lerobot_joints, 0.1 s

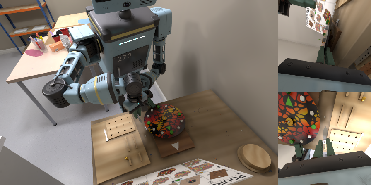R joints 103 41 -83 110 -96 93 -123, 460 -176 101, 0 0 -100, 19 -98 0, 12. L joints 24 4 -64 104 -80 -61 -13, 413 -47 34, 100 -8 0, 0 -1 -100, 6. Torso joints 447. Base. Camera 873 -361 685, -65 33 -69, 51 85 -8
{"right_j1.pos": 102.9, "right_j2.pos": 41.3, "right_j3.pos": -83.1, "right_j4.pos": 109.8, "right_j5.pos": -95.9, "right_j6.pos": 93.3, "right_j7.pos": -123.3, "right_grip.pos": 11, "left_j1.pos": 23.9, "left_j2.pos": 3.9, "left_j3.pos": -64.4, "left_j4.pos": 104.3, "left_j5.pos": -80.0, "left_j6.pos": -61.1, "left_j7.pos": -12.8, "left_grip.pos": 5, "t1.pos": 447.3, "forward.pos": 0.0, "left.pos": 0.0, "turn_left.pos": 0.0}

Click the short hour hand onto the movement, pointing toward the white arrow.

{"right_j1.pos": 103.5, "right_j2.pos": 30.1, "right_j3.pos": -83.3, "right_j4.pos": 99.9, "right_j5.pos": -97.1, "right_j6.pos": 93.7, "right_j7.pos": -120.6, "right_grip.pos": 0, "left_j1.pos": 23.8, "left_j2.pos": 3.9, "left_j3.pos": -64.3, "left_j4.pos": 104.4, "left_j5.pos": -79.5, "left_j6.pos": -61.1, "left_j7.pos": -12.8, "left_grip.pos": 0, "t1.pos": 447.2, "forward.pos": -0.1, "left.pos": 0.0, "turn_left.pos": 0.0}
